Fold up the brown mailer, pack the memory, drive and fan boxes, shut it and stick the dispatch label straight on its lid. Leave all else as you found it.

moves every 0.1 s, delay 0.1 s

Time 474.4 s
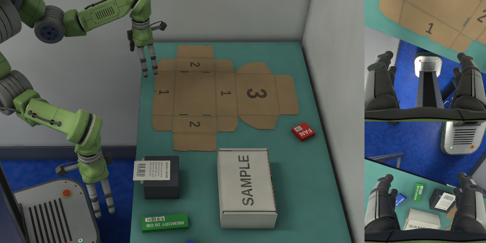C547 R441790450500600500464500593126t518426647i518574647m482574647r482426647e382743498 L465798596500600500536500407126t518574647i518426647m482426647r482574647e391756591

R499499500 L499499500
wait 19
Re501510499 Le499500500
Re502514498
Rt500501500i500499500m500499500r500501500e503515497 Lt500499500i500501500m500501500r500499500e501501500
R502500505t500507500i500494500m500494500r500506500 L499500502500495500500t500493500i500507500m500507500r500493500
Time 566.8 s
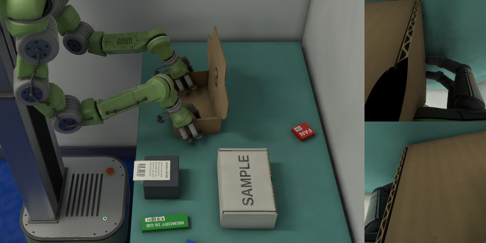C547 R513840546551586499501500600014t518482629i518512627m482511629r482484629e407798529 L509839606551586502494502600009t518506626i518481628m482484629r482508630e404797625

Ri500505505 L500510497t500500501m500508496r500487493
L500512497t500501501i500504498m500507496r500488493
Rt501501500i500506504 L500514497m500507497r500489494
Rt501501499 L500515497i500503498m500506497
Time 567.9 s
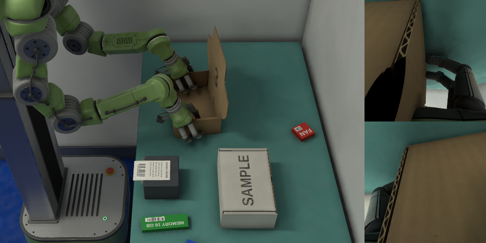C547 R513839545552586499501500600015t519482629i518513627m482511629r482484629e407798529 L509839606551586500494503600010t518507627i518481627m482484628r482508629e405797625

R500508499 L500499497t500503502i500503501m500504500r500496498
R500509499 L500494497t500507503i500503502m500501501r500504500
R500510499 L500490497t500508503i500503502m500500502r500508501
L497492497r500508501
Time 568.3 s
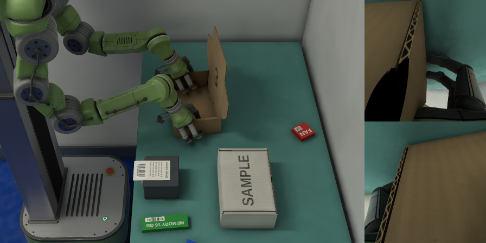C547 R513840545551586499501500600015t519482629i518514626m482511629r482484629e407798529 L509837605550586502494501600016t518513630i518481631m482484630r482512630e404797625

L493496498502499499500i500504500m500500501
Ri500505506 L491500498504496500500r500502500
L492500498507494500500i500505499
Ri500505506 L495500498
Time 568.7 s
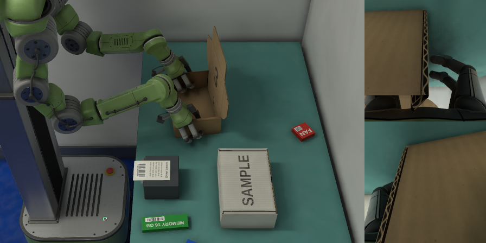C547 R513840546551586499501500600015t519482629i518513626m482512629r482484629e407798529 L505836604551586509489496599017t518516630i518482632m482484631r482516631e403796625

hold
Ri500505506 Li500504498
Rt500500501i500505507 Li500504498
Lt500498500i500503498m500503500r500497500
Lt500495500i500502499m500505500r500495500
Rt499500500i500505507 L501502500m500505500r500495500
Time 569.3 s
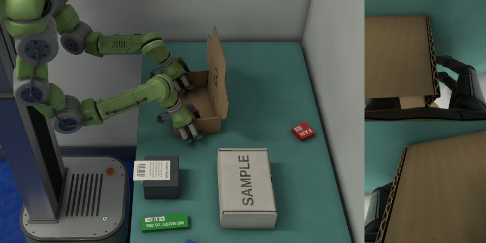C547 R513840546551586499501500600015t519482629i518513626m482512629r482484629e407798529 L505836604551585511488494599015t518515630i518483632m482485631r482515631e403796625

L501502500500500501500t500501500m500501499r500499499
L500502500t500500499i500507497m500505497r500496498
Rt500501500i500506507 Lt500496497i500512494m500510494r500491495
L501502500500500500500t500492495i500516491m500514492r500487492
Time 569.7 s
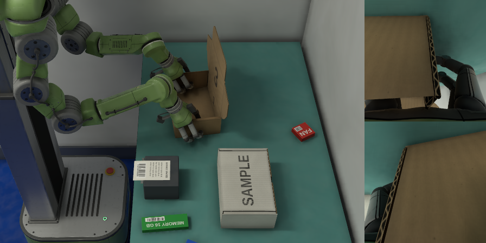C547 R513840546551586500501500600015t518481629i518512626m482512629r482484629e407798529 L505836604550586511488494599012t518513630i518485631m482488630r482512630e403796625

hold
Ri500506508 L500500500t500496498i500511493r500489494
Lt500497498i500510494m500510494r500490495
L500503500t500498499i500508495m500508495r500492496
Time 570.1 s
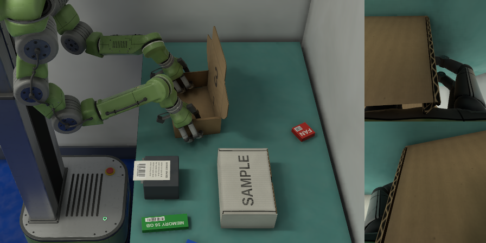C547 R513840546551586500501499600015t518481630i518512627m482512629r482484629e407798529 L505837604551586511487494599005t518510628i518488630m482490629r482511629e403797625

L500506500t500499499i500507495r500493496
Rt501502499i500507507 L500509500i500506496m500507496r500493497
L500512500t500499500m500506497r500494498
Ri500507507 L500514500i500505497m500505497
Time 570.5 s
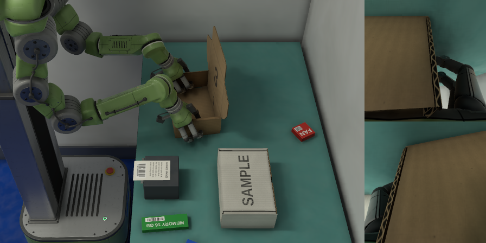C547 R513839546551586500501500600015t519482630i518512627m482512629r482484629e407798529 L505837604551585511487495599005t518510628i518489629m482490628r482511628e403797625

L500517500t500499500
R500510499i500507507 L499519500
L499520501m500504498r500494498
L499520501i500504498
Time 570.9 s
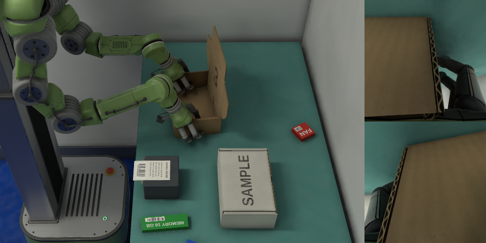C547 R513839546552586500501500600015t519482630i518513627m482512629r482484629e407798529 L505838604550586511487495599006t518511628i518489628m482491628r482512629e404797624

Lm500504499
Ri500508507 L500518501
hold
hold
R503502500 L503502500500500500500
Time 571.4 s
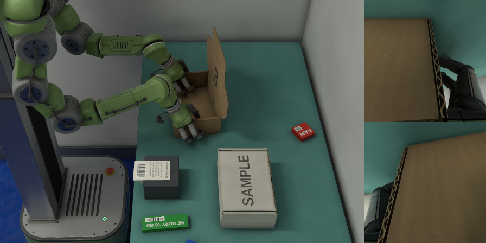C547 R513839546552586500501500600015t519482630i518513627m482512629r482484629e407798529 L505838604549586511487495599006t518511628i518490628m482491628r482512629e404797624

hold
Rt499502499
Ri500506504
R500504500500500500500
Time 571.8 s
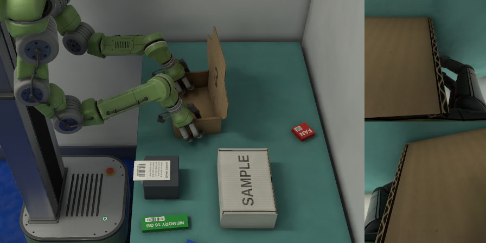C547 R513839545551586499501500600016t518482629i518514629m482512629r482484629e407798529 L506838604549587511487495599006t518511628i518490628m482491628r482512629e404797624

R500500500t500501499i500505503 L500500500500500500500m500504498
hold
Ri500504502
Ri500502501
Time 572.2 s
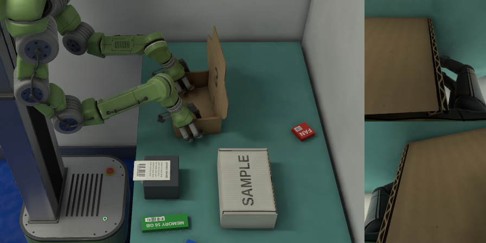C547 R514839545551586499501500600017t518483629i518516630m482512629r482484629e407798529 L506838604548587511487495599006t518511629i518490628m482490629r482512629e404797624

Ri500502500m500499499
R499499500t501500500i500501500 L499499500500500500500
Ri500501500
Ri500499499
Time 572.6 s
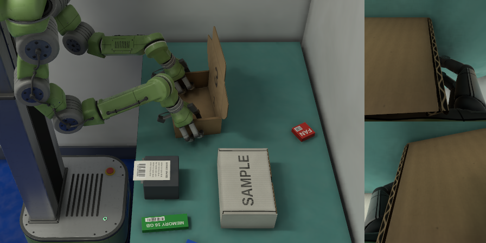C547 R513839545551586499501500600018t519482629i518516630m482512629r482484629e407798529 L506838604548587510487495599006t518511629i518489629m482490629r482512629e404797624

Ri500497498
Ri500497497
Rt500499499i500499498m500500499r500499500 Li500503498m500504498r500496498
Rt499494501i500506501m500511500r500494501 Lt500499499i500501499m500502499r500498499
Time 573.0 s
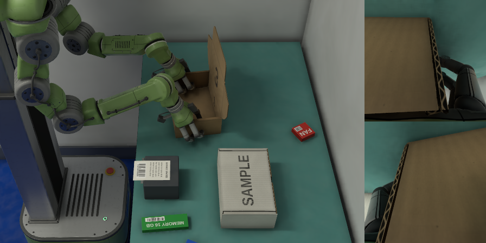C547 R514839545551586499501500600016t519482629i518514628m482512629r482484629e407798529 L506838604548587511487495599006t518511629i518489629m482490629r482512629e404796624

Rt499493502i500508503m500514501r500493502 Lt500501500i500499500m500499500r500501500
Rt499496502i500507503m500510502 Li500499500r500501500
Ri500504502 Lt500502500i500498500m500498500r500502500
Rt500501500m500500501 Lt500503500i500498500m500497500r500502500
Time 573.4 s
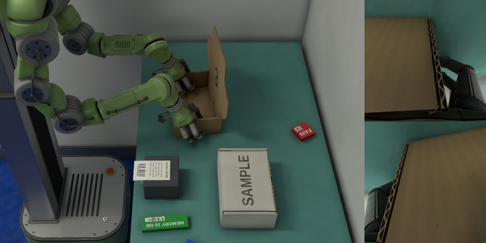C547 R514839545551586499501500600029t518476631i518521630m482523630r482478631e407798529 L506838604548587511487495599009t518513629i518488629m482489629r482513629e404796624

Lt500505500i500495500m500494500r500505500
Ri500501500 Lt500509501i500491501m500490501r500508501
hold
Lm500494501r500505501
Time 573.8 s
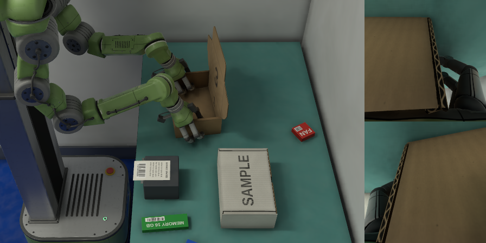C547 R514839545551586499501500600029t518477631i518522630m482523630r482478631e407798529 L506838604548587511487495599023t518520629i518481630m482481629r482519630e404796624

Lt500502501i500497501m500497501
hold
R499500500500499500500
R498499499500494499500 L498501500499501497500
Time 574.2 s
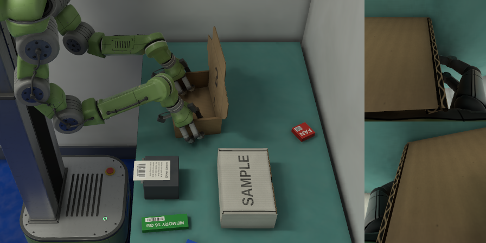C547 R514839545551586500501500600029t518477631i518522630m482523630r482478631e407798529 L506838604548587511487495599030t518523631i518477631m482477630r482522630e404796624

R497496498500488499500 L498500501496501497500
R497484498500489500500 L498489501496500498500
R498471498500494501500 L499474501498500500500
R499456498499498508500 L499458501498500507500
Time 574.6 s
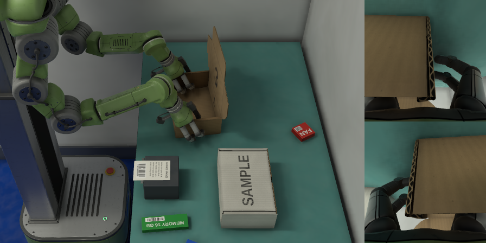C547 R513832545551586506488500599029t518477631i518522630m482523630r482478631e407797529 L506833604550586507487500599030t518523631i518477631m482477630r482523630e403796625

R497448496498500517500 L496450501498500516500
R490452483498502521500 L490452500497500525500
R483463467498504521500 L482460500496500531500
R476479452499505516500 L477474499496500529500
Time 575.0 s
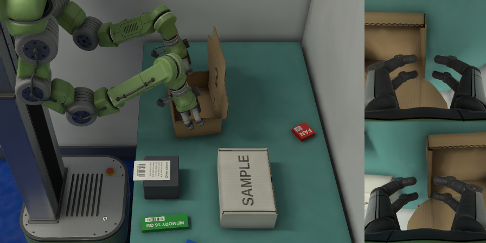C547 R508814538527596503490500599029t518477631i518522630m482523630r482478631e422787529 L501815605521598503488500599030t518523631i518477631m482477630r482523630e419785621

R472490442500506509500 L476487498497500522500
R470498436500507506500e492497492 L482496499499500513500e504474500
R471499435500507505500
R472500436500507505500 L498500500
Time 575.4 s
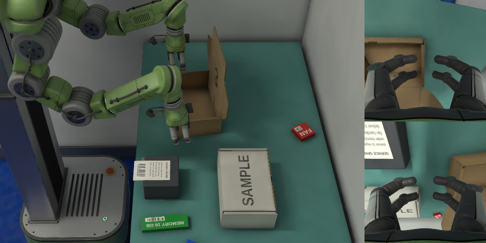C547 R497812512518598502499498600030t518477631i518522630m482523630r482478631e418785524 L493812604500600500488500599030t518523631i518477631m482477630r482523630e422774621

R472501436499507505500
R471500437499507505500
R469500438499507505500
R465500439499507505500
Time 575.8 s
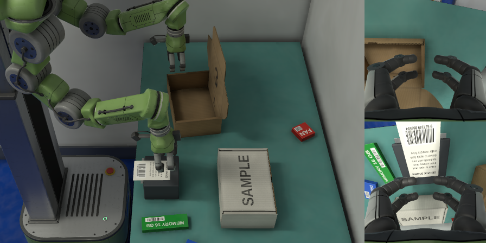C547 R485812486512599501508498600030t518477631i518522630m482523630r482478631e416781519 L494812604500600500488500599030t518523631i518477631m482477630r482523630e422774621

R461499440499507505500
R458499442499507505500
R458500444499507505500
R460500448499507505500
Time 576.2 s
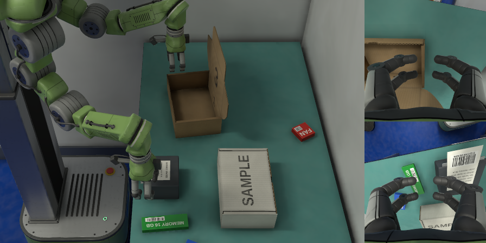C547 R469812462506600501518498598030t518477631i518522630m482523630r482478631e415777512 L493812604500600500488500599030t518523631i518477631m482477630r482523630e422774621

R463499454499506505500
R470499464500505504500
R478499473499503503500
R488499485499502502500
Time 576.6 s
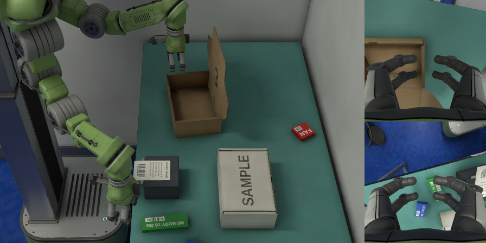C547 R457812445501600501524499597030t518477631i518522630m482523630r482478631e415774505 L493812604500600500488500599030t518523631i518477631m482477630r482523630e422774621

hold
R498499501
hold
hold
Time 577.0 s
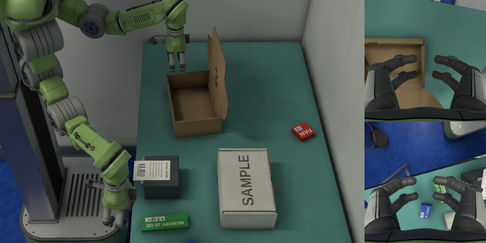C547 R456812444500600500525500597030t518477631i518522630m482523630r482478631e415773505 L494812604500600500488500599030t518523631i518477631m482477630r482523630e422774621

hold
L499499501
L498498502
hold
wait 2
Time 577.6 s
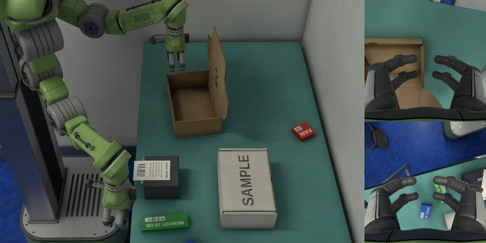C547 R456812444500600500525500597030t518477631i518522630m482523630r482478631e415773505 L493812604500600500488500599030t518523631i518477631m482477630r482523630e422774621

Lt500501501i500499501m500499501r500501501
Lt500509509i500490509m500490509r500510509
Lt500525516i500473516m500472516r500528516
Lt500541514i500459514m500459514r500541514
Lt500539506i500464507m500464507r500536507
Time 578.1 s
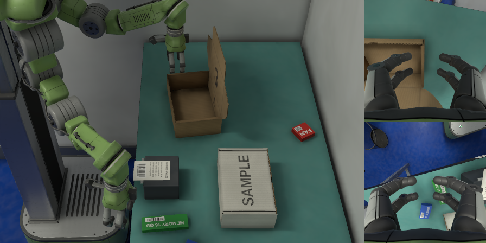C547 R456812444500600500525500597030t518477631i518522630m482523630r482478631e415773505 L493812604500600500488500599082t518549647i518451647m482451646r482549646e422774621

Li500475500m500475500r500525500
hold
Lt500503499
hold
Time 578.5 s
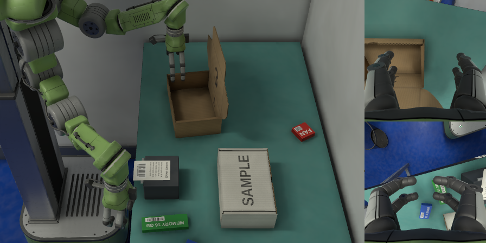C547 R456812444500600500525500597030t518477631i518522630m482523630r482478631e415773505 L493812604500600500488500599126t518573647i518426647m482426646r482574646e422774621

Rt500499501i500502501m500501501r500498501
Rt500491509i500510509m500510509r500490509
Rt500474516i500528516m500527516r500472516
Rt500463515i500541515m500541515r500459515
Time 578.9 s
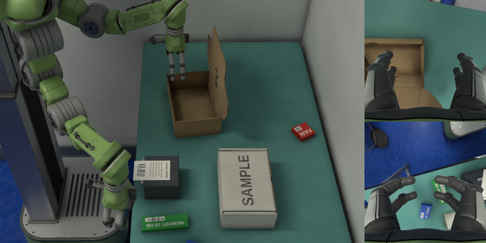C547 R456812444500600500525500597053t518466641i518534640m482534640r482466641e415773505 L493812604500600500488500599126t518574646i518426647m482426646r482574646e422774621

Rt501466507i500535507m500535507r500465507
Rt501476500i500524500m500525500r500476500
Rt500486498r500489498
hold
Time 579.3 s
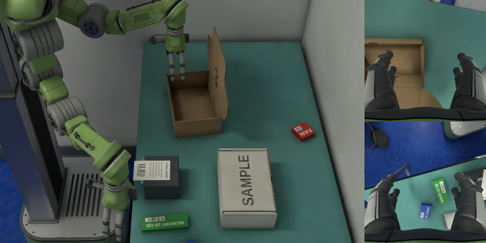C547 R456812444500600500525500597126t519428647i518572647m482573647r482428647e415773505 L493812604500600500488500599126t518574646i518426647m482426646r482574646e422774621

hold
Ri500501500 B499499503
B496495514
B491488531
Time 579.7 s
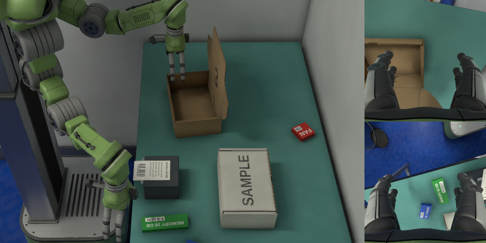C547 R457812445500600500524500597126t518425647i518574647m482574647r482426647e415773505 L492812605500600500486500599126t518574646i518426647m482426646r482574646e421774621

B485481548
B481476559
B480473565
B481473565
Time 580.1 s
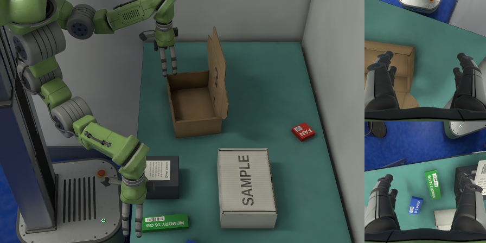C547 R470811449500600500508500600126t518425647i518574647m482574647r482426647e420773502 L479811613500600500471500596126t518574646i518426647m482426646r482574646e406774617

B482476559
R502500501 B486482547
B491489530
hold
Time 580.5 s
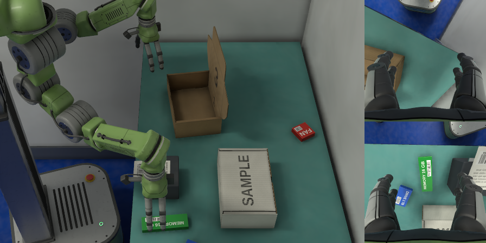C547 R482812454500600500494500600126t518425647i518574647m482574647r482426647e424773500 L467811618500600501457500590126t518574646i518426647m482426646r482574646e395774612

hold
hold
hold
hold
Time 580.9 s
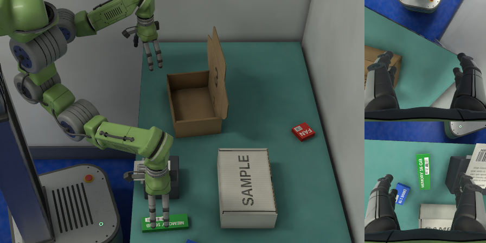C547 R482812456500600500494500600126t518425647i518574647m482574647r482426647e424773500 L467812620500600500457500590126t518574646i518426647m482426646r482574646e394774612

hold
hold
hold
hold
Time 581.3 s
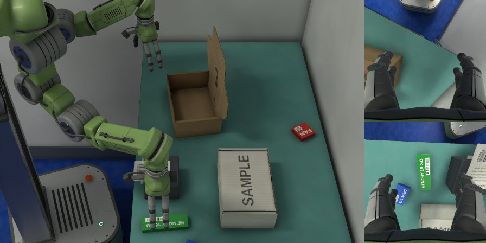C547 R482812455500600500494500600126t518425647i518574647m482574647r482426647e424773500 L467811619500600501457500590126t518574646i518426647m482426646r482574646e394774612

R499501501t500504500i500496500m500496500r500504500
R500504500t500509500i500491500m500491500r500509500
R500506500t500512500i500488500m500489500r500512500e500502500
R500508500t500510500i500489500m500489500r500511500e499502501
